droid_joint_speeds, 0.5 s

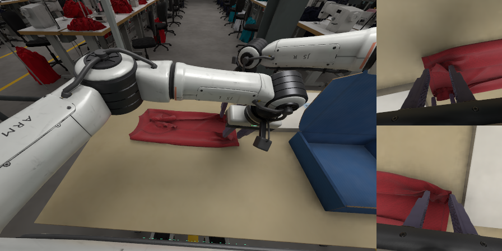R joints 108 25 -118 81 -76 68 51, 568 -146 863, 14 1 -99, -1 -100 -1, 42. L joints 94 -16 -95 74 -104 89 -90, 453 -143 873, 34 7 -94, 0 100 8, 42. Torso joints 293. Base. Head 3 49. Camera 148 4 1260, 66 3 -75, 5 -100 0

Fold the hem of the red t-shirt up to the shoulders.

[-0.06, -0.01, -0.02, 0.00, -0.04, -0.06, 0.02, 0.67, -0.07, -0.02, -0.07, -0.02, -0.04, -0.06, 0.02, 0.67, 0.000, 0.000, 0.000, 0.000, 0.00, 0.00]
